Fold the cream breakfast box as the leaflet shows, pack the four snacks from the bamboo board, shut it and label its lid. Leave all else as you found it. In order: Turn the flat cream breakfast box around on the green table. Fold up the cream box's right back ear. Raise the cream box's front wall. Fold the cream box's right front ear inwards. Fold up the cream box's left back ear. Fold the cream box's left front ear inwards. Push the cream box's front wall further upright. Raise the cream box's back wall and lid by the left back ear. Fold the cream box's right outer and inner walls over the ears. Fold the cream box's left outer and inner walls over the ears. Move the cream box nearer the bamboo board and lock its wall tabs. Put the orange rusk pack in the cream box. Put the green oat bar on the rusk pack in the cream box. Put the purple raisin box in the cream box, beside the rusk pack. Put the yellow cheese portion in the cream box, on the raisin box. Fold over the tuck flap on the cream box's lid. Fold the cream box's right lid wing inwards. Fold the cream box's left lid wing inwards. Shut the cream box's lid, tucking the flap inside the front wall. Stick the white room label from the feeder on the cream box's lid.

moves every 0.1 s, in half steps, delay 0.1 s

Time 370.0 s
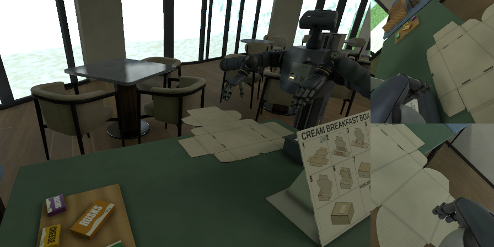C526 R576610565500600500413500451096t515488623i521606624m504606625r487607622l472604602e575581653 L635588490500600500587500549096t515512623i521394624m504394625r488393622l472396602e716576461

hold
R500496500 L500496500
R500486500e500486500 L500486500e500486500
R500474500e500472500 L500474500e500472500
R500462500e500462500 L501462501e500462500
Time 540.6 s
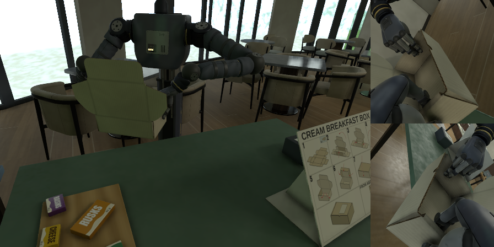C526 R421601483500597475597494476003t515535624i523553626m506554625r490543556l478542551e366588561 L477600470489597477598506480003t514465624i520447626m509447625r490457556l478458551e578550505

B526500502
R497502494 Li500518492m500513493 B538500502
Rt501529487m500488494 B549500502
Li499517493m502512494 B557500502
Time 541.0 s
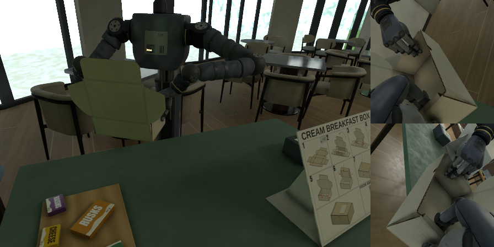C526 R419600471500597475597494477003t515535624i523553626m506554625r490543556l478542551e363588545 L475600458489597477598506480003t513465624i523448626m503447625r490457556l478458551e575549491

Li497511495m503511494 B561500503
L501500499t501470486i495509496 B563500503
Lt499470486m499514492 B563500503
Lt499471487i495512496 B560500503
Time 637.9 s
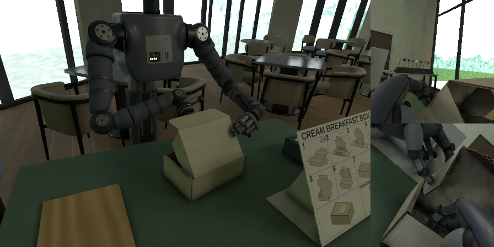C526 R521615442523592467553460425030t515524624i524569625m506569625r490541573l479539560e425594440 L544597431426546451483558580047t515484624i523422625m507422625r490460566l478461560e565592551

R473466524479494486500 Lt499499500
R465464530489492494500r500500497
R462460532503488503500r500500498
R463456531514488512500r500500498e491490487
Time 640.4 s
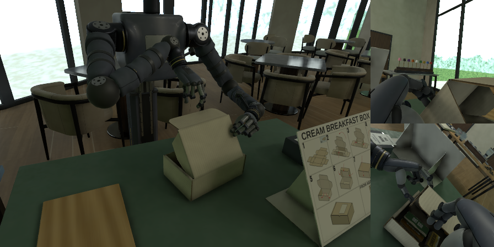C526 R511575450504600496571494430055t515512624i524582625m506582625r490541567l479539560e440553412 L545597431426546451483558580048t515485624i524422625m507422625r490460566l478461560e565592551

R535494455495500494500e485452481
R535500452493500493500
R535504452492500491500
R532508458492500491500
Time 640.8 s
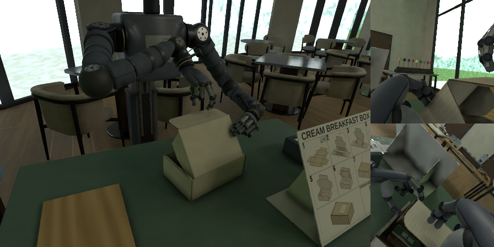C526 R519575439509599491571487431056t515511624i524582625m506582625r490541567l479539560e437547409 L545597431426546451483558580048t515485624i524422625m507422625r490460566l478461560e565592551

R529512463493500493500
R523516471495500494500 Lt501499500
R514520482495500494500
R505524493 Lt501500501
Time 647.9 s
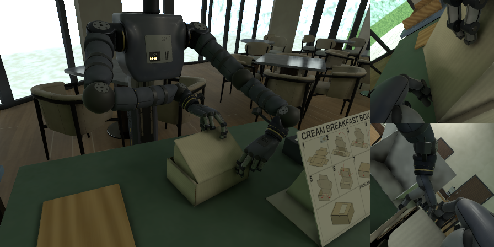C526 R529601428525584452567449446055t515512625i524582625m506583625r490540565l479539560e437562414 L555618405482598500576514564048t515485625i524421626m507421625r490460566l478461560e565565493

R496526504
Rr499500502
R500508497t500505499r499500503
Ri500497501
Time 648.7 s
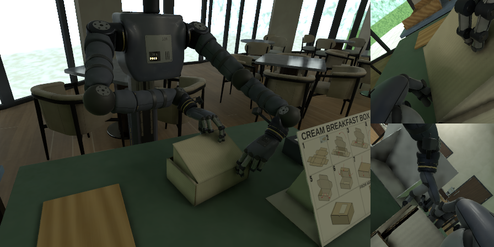C526 R528604429526584452567448446057t516511624i524584626m506583625r490540566l479539560e436564415 L555618405482598501576514564048t515485625i524421626m507421625r490460566l478461560e565565493

R496494501521502511500t499487500i500515500m500513500
R493490504525504512500t499486500i500515499m500510500
R490490509525504512500i500505499r500500499
R490494512523502514500t500497500i500499500e503486494
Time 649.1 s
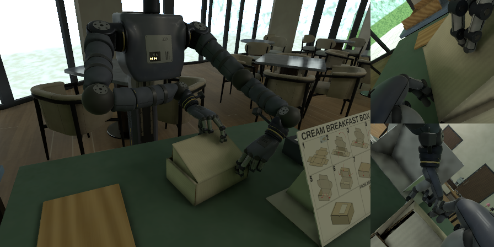C526 R527603430518592466569464437086t515496624i524599625m506596625r490540567l479540560e435562414 L555618405482598501576514564048t515485625i525422626m507421625r490460566l478461560e565565493

R490500512519502515500t500501500 Li499499500
R491508511515502513500 Li499499499
R491516511512502510500
R490524512508502509500i500496500 Li499500500
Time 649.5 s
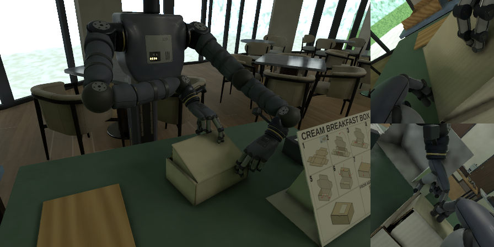C526 R524604433508597477570478433086t515497625i524600625m506597625r490540567l479539560e436561414 L555618405482598501576514564048t515485625i524422625m507421625r490460566l478461560e565565493

R490524512
R492518510i500495500
Ri500496501m500499500
hold
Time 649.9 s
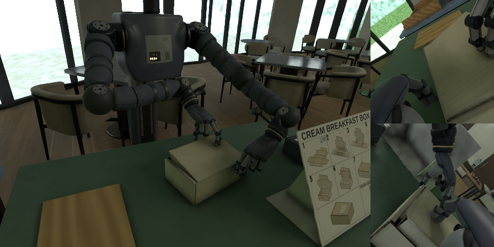C526 R523607435507597478570480432085t515497624i524597625m506597625r490540567l479539560e436563415 L555618405482598501576514564048t515485625i524422625m507421625r490460566l478461560e565565493

Ri500496501m500498500
hold
R499512501
R498522504499498499500
R497526506i500496501
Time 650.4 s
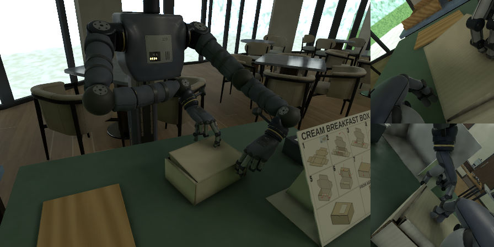C526 R523609435507597477571479432084t515497624i524596625m506596625r490540567l479539560e436564415 L555618405482598501576514564048t515485625i524422625m507421625r490460566l478461560e565565493

R497524503499500499500
R499522501499500499500
R499520501499500499500e499504501
hold
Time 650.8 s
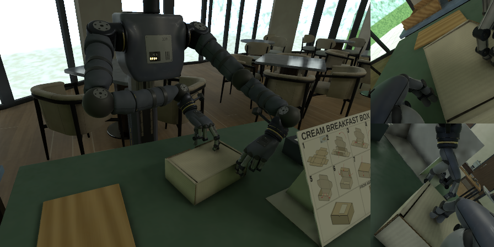C526 R522613436510597476570476433084t515497624i523597625m506597625r490540567l479539560e435566416 L555618406482598501576514564048t515485625i524422625m507421625r490460566l478461560e565565493

R499514499m501499501
L501502499
hold
R499510499t500503500i500495500m501496501 L501500499
R497492500t500504500m500494501 L509482495
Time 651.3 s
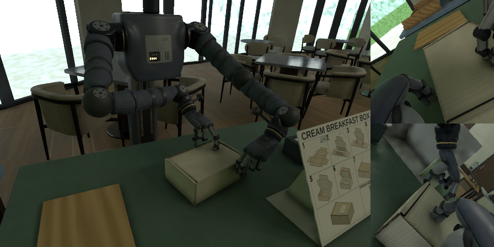C526 R522613435510596475570475433084t515498625i524597625m506597625r490540567l479539560e435566416 L555618406482598501576514564048t515485625i524422625m507421625r490460566l478461560e565565493

R494470500t500504500 L519462491
R487446495503498503500t500504500i500494500m500495500 L526440498e524468503
R480436493501494501500t500504500i500495500m500495500 L524428511500498500500
R472440485501488501500t500504500i500495500e462456473 L525430531496494501500
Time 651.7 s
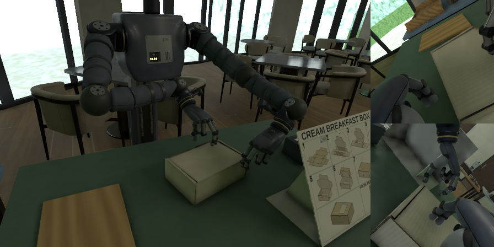C526 R520604435509597477572477434071t515503625i524589625m506590626r490540567l479539560e433561413 L559607405482598500576514564048t515485625i524422625m507421625r490460566l478461560e570560494

R466450472503482503500t500504500i500495500m500495500e440448470 L528440548491490502500
R462464456506476503500t500504500i500495500m500495500 L531458569488486505500
R459480446507470505500t500504500i500495500m500495500 L529472585486484505500
R455488441507466505500t500504500i500495500m500495500 L530482595484480506500
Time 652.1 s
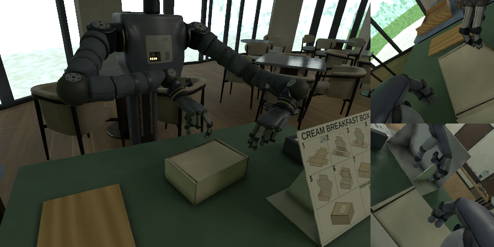C526 R512596426510598481583481447061t515508625i523583625m506584626r490540567l479539560e416551408 L566597419480598490569521570048t515485625i524422625m507421625r490460566l478461560e581564515

R455490441507464505500t500504500i500495500m500494500 L528484599483480508500
R456490440507464505500t500504500i500495500m500494500 L528486602483480508500
R455490438507464505500t500504500i500495500m500494500e419444509 L528488602483480508500
R455490438508466503500t500504500i500495500m500494500e434444511 L529488600483478508500
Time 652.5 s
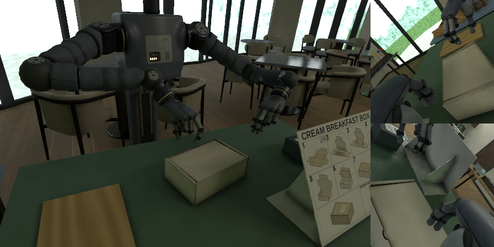C526 R502594414510599489594487470049t515512625i523577625m506576626r490540567l479539560e396540409 L572593440478594474556534576048t515485625i524422625m507421625r490460566l478461560e587567545

R456490437508466503500t500504500i500495500m500494500 L529488600483478508500
R456492437507464505500t500504500i500495500m500494500 L531490602483480508500
R459492440506466503500t500505500i500495500m500494500 L528490599483480508500e490434631
R471492456504474502500t500505500i500495500m500494500 L523492582486484505500e490428604
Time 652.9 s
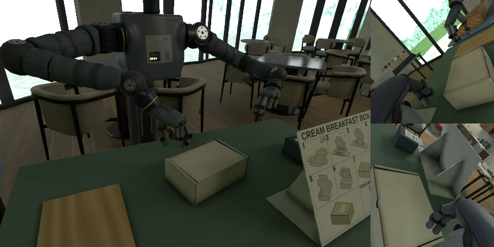C526 R493592400509599497599490494038t515517625i523571625m506569626r490540567l479539560e387531411 L578590461479588458541547578048t515485625i524422625m507421625r490460566l478461560e585558575

R480496475504482502500t500505500i500495500m500494500 L520494563490488504500
R487498482503488503500t500505500i500495500m500494500 L516496553490488504500
R491500487501492501500t500505500i500495500m500494499 L515496552491488505500e466496558
R495498494t500506500i500495500m500494499 L516496562490488504500e443536560
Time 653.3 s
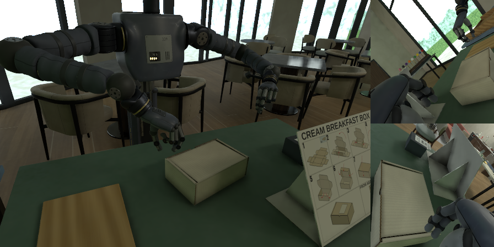C526 R489591396509600500600491503025t515523625i523565625m506561626r490540567l479539560e385531411 L582588473481584449532554578048t515485625i524422625m507421625r490460566l478461560e581550590

R497500500500498500500t500506500i500495500m500494500 L519494572488486505500e425556563
Rt500506500i500495500m500495500 L523492579488484505500e416554563
Rt500506500i500495500m500495500 L526490588486482505500e405550559
Rt500506500i500495500m500495500 L528492596483480505500e396548555
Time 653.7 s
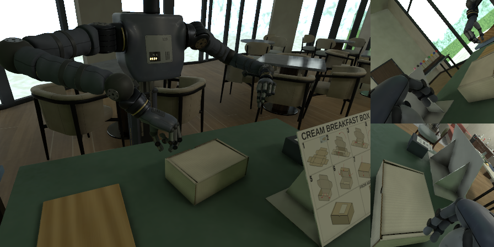C526 R489591396509600500600491504012t515530625i524558626m506555625r490540567l479539560e385532412 L587586489485578439521563575048t515485625i524422625m507421625r490460566l478461560e563561603

Rt500506500i500494500m500496500 L528492602483478508500e395542545
R500500500t500506500i500494500m500497500 L524492586485482508500e417532530
Rt500506500i500495500 L513496547493490504500
Rt500506500
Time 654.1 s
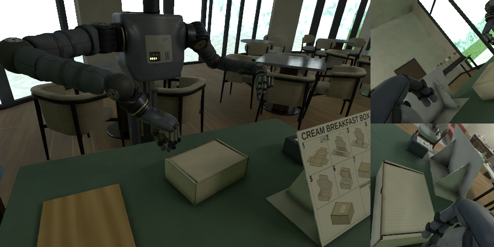C526 R489591396509600500600491504000t515537625i524552626m506551625r490540567l479539560e385532411 L591584506491571430510571570048t515485625i524422625m507421625r490460566l478461560e546568610

Rt500506500
Rt500508497i499496498m500497498r500500499l500500499
Rt501516494i498492497m499493496r500500497l500500498
Rt502519492i497490496m499491495l501500497
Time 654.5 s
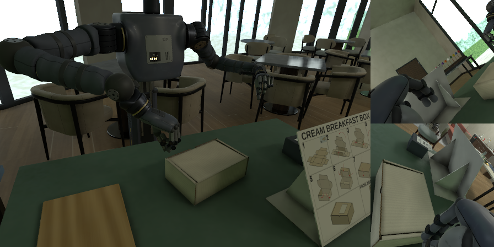C526 R489591396509600500600491504000t515542624i524550625m506550625r490540566l478540559e385532411 L592584505490571430510570570048t515485625i524422625m507421625r490460566l478461560e546568610

Rt502517493i498492496m499492496r500500497l501501497
Rt501507497i499496498m500497498r500500497 B500500498
Rt500501499i500499499m499500500r500500497l500500498 B500500492
Ri500499500r500500497l500500498 B500500485
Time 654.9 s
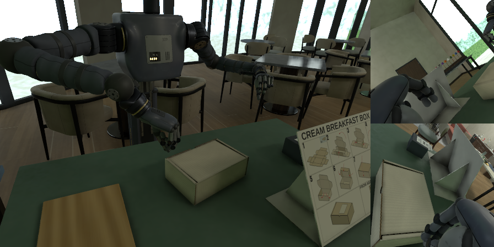C526 R488591395509600500600491504000t515542624i524550625m506550625r490540562l479540556e385532412 L591584504490571430510570570048t515485625i524422625m507421625r490460566l478461560e546568610

Rm500499500r500501498l500500498 B500500478
R497500500 B500500471
Ri499498499r500502499 B500500465
Rr500501500l500500501 L499500499 B500500459
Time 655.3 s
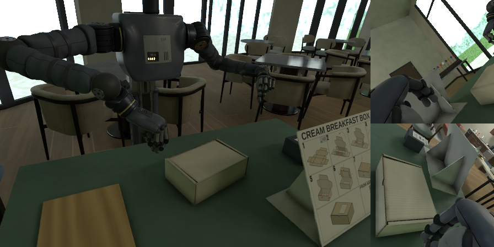C526 R477591393509600499600491495000t515542624i524550625m506550625r490541560l479540554e375532419 L589584494484571431516570569048t515485625i524422625m507421625r490460566l478461560e552568602

Rt500503499 B500500454
R497500500 B500500448
L499498499 B500500443
B500500438
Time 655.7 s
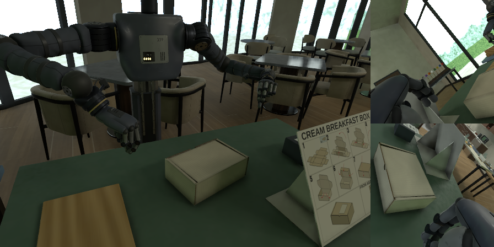C526 R455591392508600497598491480000t515541624i524550625m506550625r490541560l478540555e359532433 L581584474474571435526570566048t515485625i524422625m507421625r490460566l478461560e562568587

B500500433
L500500500 B500500429
B500500425
B500500423
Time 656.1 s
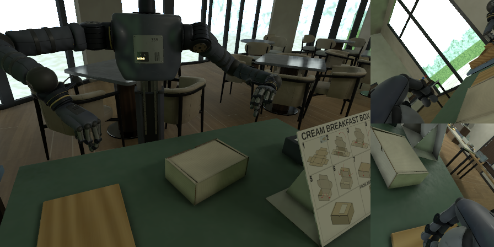C526 R426591396508600496591491460000t515541624i524550625m506550625r490541560l478540555e340532456 L567584449461571442539570559048t515485625i524422625m507421625r490460566l478461560e572568564

B500500420
B500500418
B500500415
R499500501 B500500414
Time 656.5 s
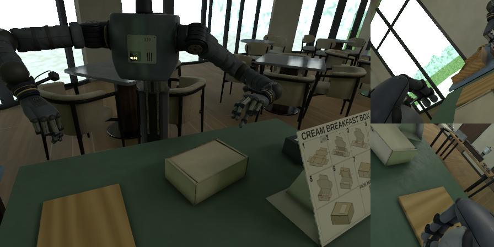C526 R394591407507600494579491439000t515541624i524550625m506550625r490541560l478540555e325532486 L543584425448571453553570548048t515485625i524422625m507421625r490460566l478461560e576568535

L499500499 B500500414
B500500414
B500500415
B500500415
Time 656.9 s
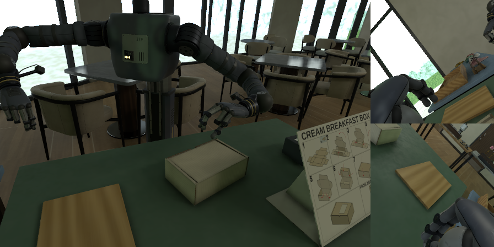C526 R365591428505600493561491421000t515541624i524550625m506550625r490541560l478540555e318532522 L513584407437571468563570533048t515485625i524422625m507421625r490460566l478461560e573568505

B500500417
L501500501499502501500 B500500419
B500500422
L501500501500500500500 B500500425
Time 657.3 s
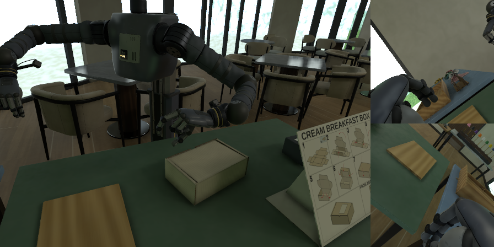C526 R343591453503600492540491409000t515541624i524550625m506550625r490541560l478540555e320532556 L482584397431570484569571516048t515485625i524422625m507421625r490460566l478461560e563569477

B500500428
B500500432
B500500437
B500500442
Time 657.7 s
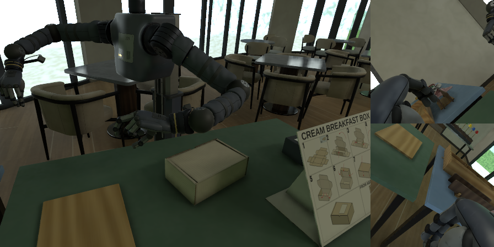C526 R329591479501600491521491403000t515541624i524550625m506550625r490541560l478540555e328532584 L454584395429571499571571501048t515485625i524422625m507421625r490460566l478461560e550568457

R500498497 B500500447
B500500452
R501500499 B500500458
L501498499 B500500464
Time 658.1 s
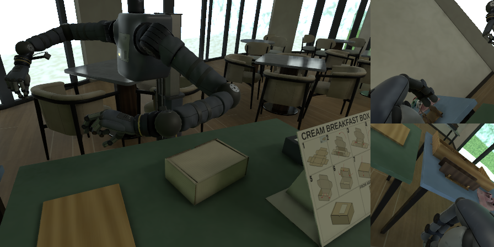C526 R323591498500600491506491401000t515541624i524550625m506550625r490541560l478540555e337532602 L434584397430571509570571491048t515485625i524422625m507421625r490460566l478461560e538568444

B500500471
L503500500 B500500478
B500500484
R500500497 L503500500500498500500 B500500490
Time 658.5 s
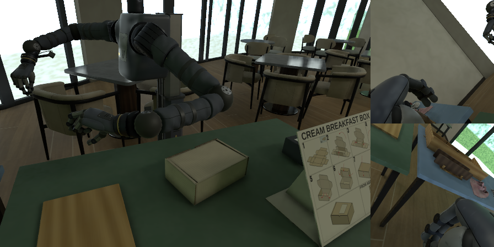C526 R321591508499600491499491400000t515541624i524550625m506550625r490541560l478540555e342532610 L425584399431571514569571486048t515485625i524422625m507421625r490460566l478461560e532568439

B499500496
B494500500
B485500501
B475500501
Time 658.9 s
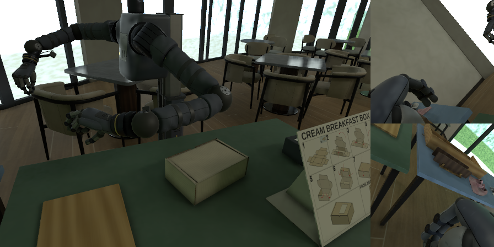C526 R322592509499600491498491400000t515541624i524550625m506550625r490541560l478540555e345532612 L426585400431571514570570486048t515485625i524422625m507421625r490460566l478461560e534568440

B467500500
B459500500
B451500500
B444500500
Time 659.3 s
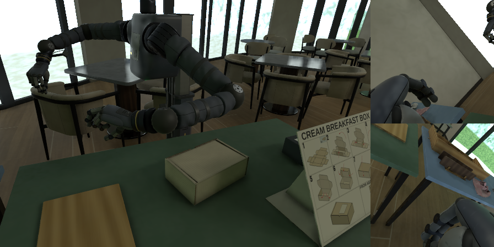C526 R338592517499600491498491400000t515541624i524550625m506550625r490541560l478540555e360532620 L441584409431571514570571486048t515485625i524422625m507421625r490460566l478461560e549568448

B439500500
B435500500
B432500500
L500500500 B431500500
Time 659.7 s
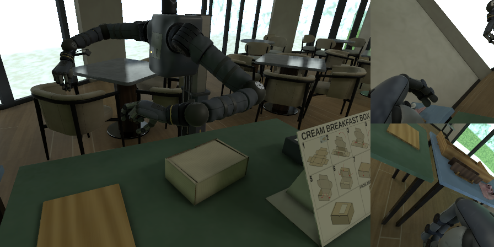C526 R362591531499600491498491400000t515541624i524550625m506550625r490541560l478540555e384532633 L466584422431571514569571486048t515485625i524422625m507421625r490460566l478461560e573568462

B430500499
B431500499
B433500500
B437500500
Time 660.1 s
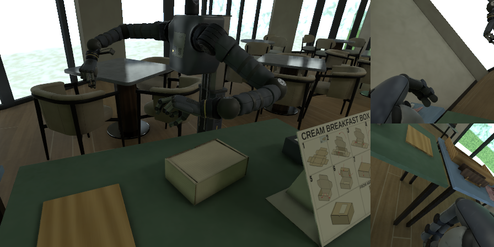C526 R392591547499600491498491400000t515541624i524550625m506550625r490541560l478540555e411532647 L495584438431571514569571486048t515485625i524422625m507421625r490460566l478461560e599568475

R499500499 B441500500
B447500500
B454500500
B462500500
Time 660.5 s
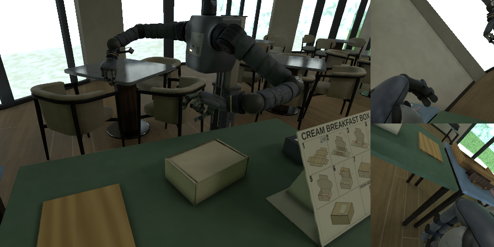C526 R409591556499600491498491400000t515541624i524550625m506550625r490541560l478540555e431532658 L513584447431571514569571486048t515485625i524422625m507421625r490460566l478461560e620568486

B470500500
B479500500
B488500500
B496500502
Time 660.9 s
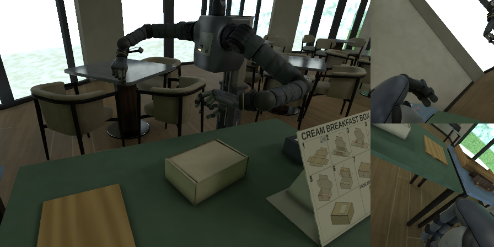C526 R418591561499600491498491400000t515541624i524550625m506550625r490541560l478540555e440532663 L521584452431571514569571486048t515485625i524422625m507421625r490460566l478461560e628568491

B500500509
B501500520
L501500499 B500500531
B500500541
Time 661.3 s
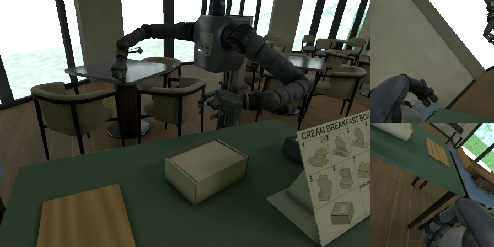C526 R419591553500600491503491400000t515541624i524550625m506550625r490541560l478540555e436532657 L527584450430571510570571490048t515485625i524422625m507421625r490460566l478461560e633568495

R503498497 B500500551
L503500500 B500500559
B500500566
B500500571
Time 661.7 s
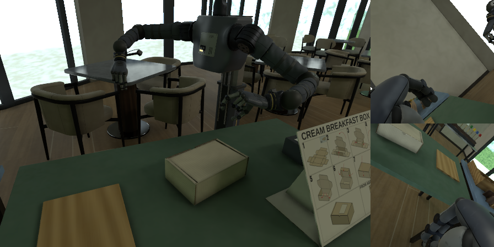C526 R426591530501600491520491402000t515541624i524550625m506550625r490541560l478540555e425532636 L551584447429571498571571502048t515485625i524422625m507421625r490460566l478461560e647568510

B500500576
R503500500 L503500500 B500500579
R501500499 B500500580
B500500580
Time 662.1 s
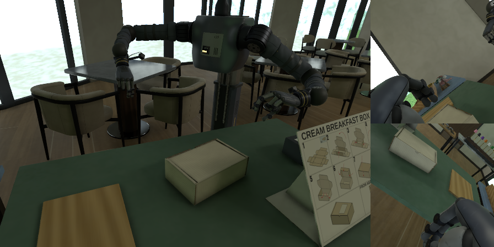C526 R442591502503600492542491410000t515541624i524550625m506550625r490541560l478540555e416532604 L583584450432571482568571518048t515485625i524422625m507421625r490460566l478461560e661568533

B500500579
B500500576
B500500570
B500500564
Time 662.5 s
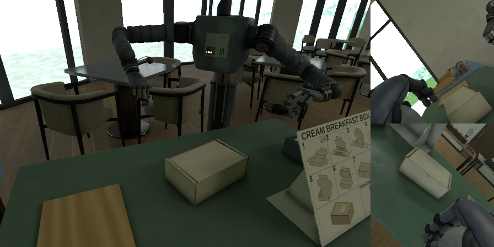C526 R463591479505600493561491422000t515541624i524550625m506550625r490541560l478540555e415532572 L612584460437571467563571533048t515485625i524422625m507421625r490460566l478461560e670568558

R499500501 L497500500 B500500557
B500500548
R499500501 B500500539
B500500529
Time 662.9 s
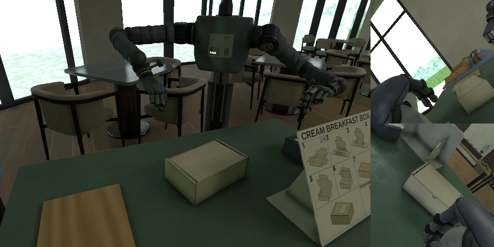C526 R480591466506600494572491432000t515541624i524550625m506550625r490541560l478540555e419532552 L630584470443571458557571542048t515485625i524422625m507421625r490460566l478461560e672568576

R497500503 B500500518
L496500498
hold
hold
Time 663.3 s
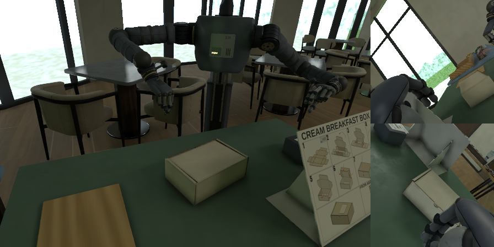C526 R483591464506600494575491434000t515541624i524550625m506550625r490541560l478540555e420532547 L633584472444571456556571544048t515485625i524422625m507421625r490460566l478461560e673568579

hold
hold
hold
Lt500503500i500496501m499505499
Lt500511501i497487501m498517489
